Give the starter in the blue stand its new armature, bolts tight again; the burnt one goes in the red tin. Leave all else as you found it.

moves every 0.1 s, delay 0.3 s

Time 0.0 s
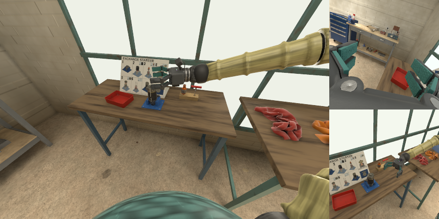C541 R486557374400507497497497600112e637509314

hold
R500499500
R500496500e500496500
R499491500e500491500
R499487499e500487500
R499484499e500484500
R500480500e500480500
R500476500e500477499
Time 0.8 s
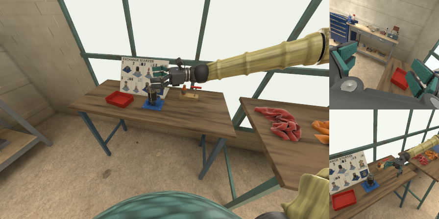C541 R486557374400507497497497600112e637509314

R499473500e499476498
R499477500e499478499
R499479500e500479500
R500479500e500480500
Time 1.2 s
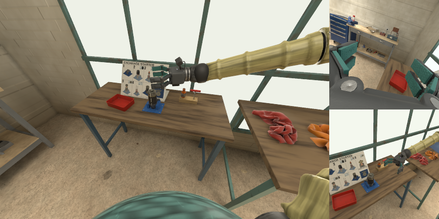C541 R486557374400507497497498600112e637508314

R500481500e501481500
R499480499e500481500
R499481499e500481500
R500481500e500481500
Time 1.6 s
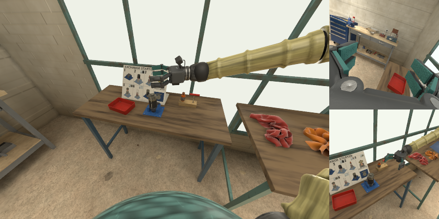C541 R486556374400507497497498600112e637508313

R500481500e500481501
R499480500e500479500
R499480500e500480500
R499480500e500481500
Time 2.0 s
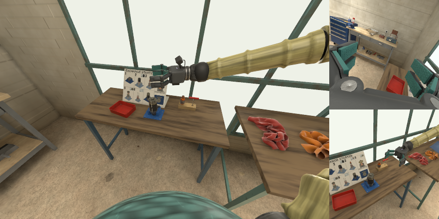C541 R486555374400507497497497600112e637508313

R500480500e500481500
R500481499e500481500
R500481499e500481500
R499482500e500481501
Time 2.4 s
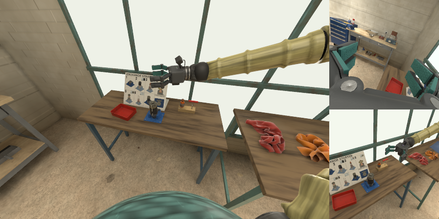C541 R486555374400507497497498600112e637508314

R499480500e500480501
R499478500e500479500
R500478500e500479499
R500480500e500480500
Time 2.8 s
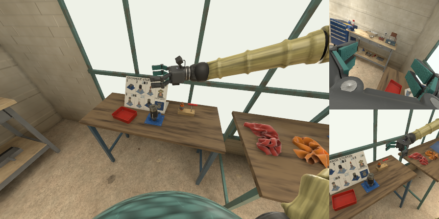C541 R486556374400507497497497600112e637508314

R499480500e500480500
R499480500e500480500
R499480499e500480500
R499480499e500480500
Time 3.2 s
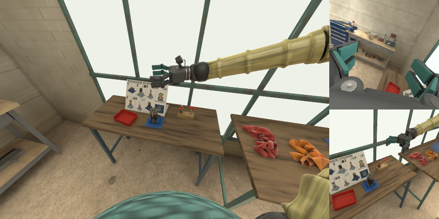C541 R486555374400507497497497600112e637508314

R500481500e500481500
R500482500e500482500
R500482500e500482501
R499482500e500481502
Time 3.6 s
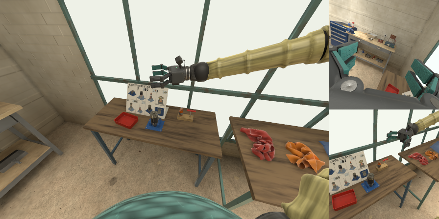C541 R486555374400507497497497600112e637508314

R499485499e501483503
R499489499e501487502
R500494500
hold
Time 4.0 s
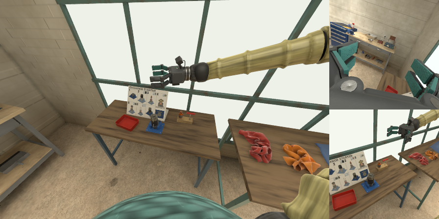C541 R486556374400507497497497600112e637508314

hold
R499498500
hold
hold
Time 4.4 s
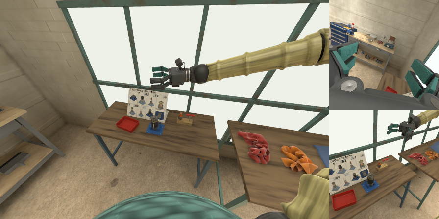C541 R486558374400507497497498600112e637509314

hold
R499500499501500500500
R499500499502499500500
R498501499504498500500
R498502499506497500500e499503505
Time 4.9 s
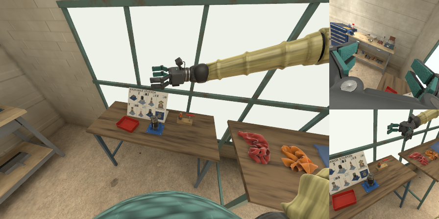C541 R486557374400507497497497600112e637509314

R498503499508496500500e500506507
R498504499510495499500e500507507
R497505499512493499500e499508509
R497505498514492500500e498509510
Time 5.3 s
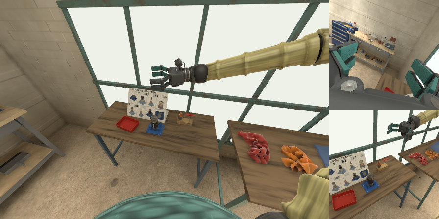C541 R486558373400507495494492599112e637510315

R497507499515492500500e499511511
R498510499517491500500e499513512
R499512499519490500500e499514513
R500514500520490500500e499515513
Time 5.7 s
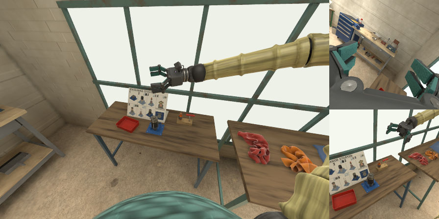C541 R485560373401509487485474595112e636513319

R501516501521489500500e499517513
R502518502522488500500e498518514
R503521504523487500500e498519515
R505523506524487499500e499521515
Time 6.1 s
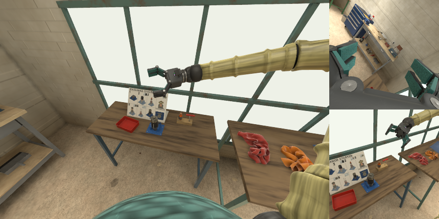C541 R485565373404514476472449581112e636519325

R507527508524487499500e499522514
R509529509524486499500e499523514
R510531512525486499500e498524514
R512533515525486499500e499525513
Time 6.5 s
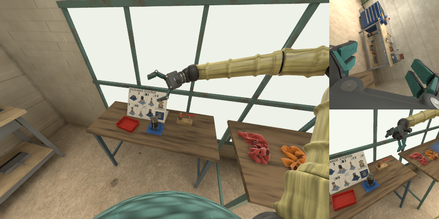C541 R486575374410524465459425552112e635528331

R514536518525486498500e499526512
R516538521525486497500e499526511
R518539523525485496500e499527511
R520539525524485495500e499527510
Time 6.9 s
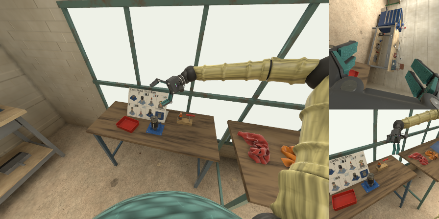C541 R491588380418540458452413511112e635539337

R523541528523486495500e500527508
R525541530522487494500e500527507
R527540531521487493500e501528506
R529540531520487492500e500528506
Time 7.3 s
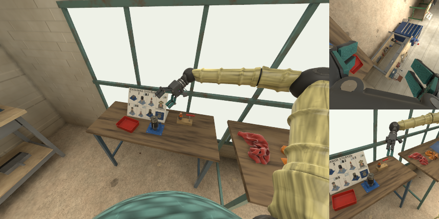C541 R499605390430559460451419468112e634551342

R530539531518488491500e499525505
R532538531517488490500e499524504
R533536531516489490500e500526503
R534535530515490490500e502525501
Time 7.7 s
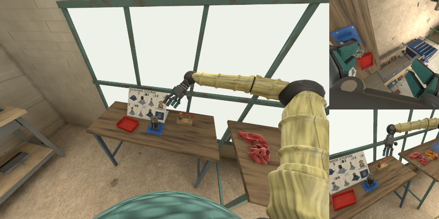C541 R511624404443576468455439435112e634564345

R535533528513490489500e500523501
R535530527511491489500e500522501
R533528524510492489500
R533524522509493489500
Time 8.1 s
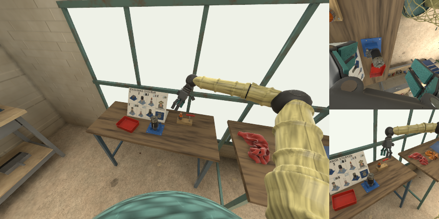C541 R526640418459589480461463416112e635576346

R532523519508494489500
R530519517507494490500
R528517515506495490500
R525515513505496491500
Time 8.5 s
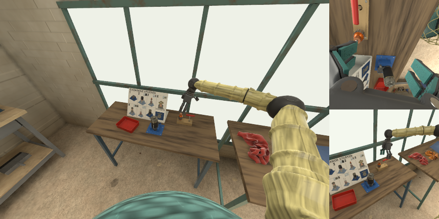C541 R541653429476596489468482407112e634581346

R522513510503496492500
R520511508503497494500
R517508507502498495500
R513506505502498495500
